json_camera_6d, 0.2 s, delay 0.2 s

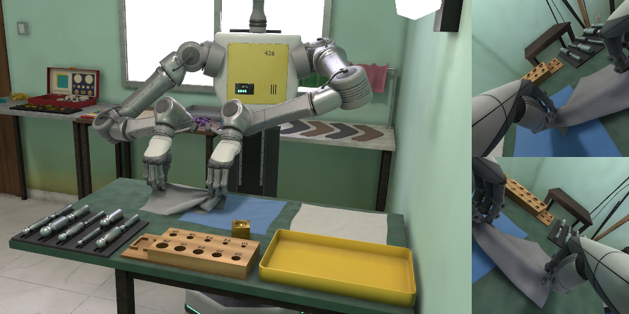R -225 86 1378, -1 95 30, -29 29 -91, 0, tips 17 41 134, 25 54 136, 7 57 136, -11 52 131. L -52 98 1320, -2 96 28, 29 -26 92, 0, tips 20 -56 130, 25 -69 134, 5 -61 133, -11 -63 132. Base. Camera 1303, 2 -96 -28
{"right": {"position": [-0.225, 0.086, 1.378], "rotation": [0.956, 0.100, -0.276, -0.293, 0.287, -0.912], "gripper": 0.000, "thumb": [0.017, 0.041, 0.134], "index": [0.025, 0.054, 0.136], "middle": [0.007, 0.057, 0.136], "ring": [-0.011, 0.052, 0.131]}, "left": {"position": [-0.052, 0.098, 1.320], "rotation": [-0.956, -0.102, 0.274, 0.292, -0.257, 0.921], "gripper": 0.000, "thumb": [0.020, -0.056, 0.130], "index": [0.025, -0.069, 0.134], "middle": [0.005, -0.061, 0.133], "ring": [-0.011, -0.063, 0.132]}, "base": [0.000, 0.000, 0.000]}

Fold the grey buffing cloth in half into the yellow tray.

{"right": {"position": [-0.228, 0.054, 1.352], "rotation": [0.956, 0.103, -0.275, -0.293, 0.273, -0.916], "gripper": 0.000, "thumb": [0.018, 0.054, 0.130], "index": [0.023, 0.048, 0.133], "middle": [0.006, 0.052, 0.133], "ring": [-0.011, 0.052, 0.131]}, "left": {"position": [-0.053, 0.072, 1.301], "rotation": [-0.956, -0.101, 0.275, 0.292, -0.257, 0.921], "gripper": 0.000, "thumb": [0.023, -0.082, 0.113], "index": [0.022, -0.048, 0.126], "middle": [0.006, -0.054, 0.129], "ring": [-0.011, -0.063, 0.132]}, "base": [0.000, 0.000, 0.000]}
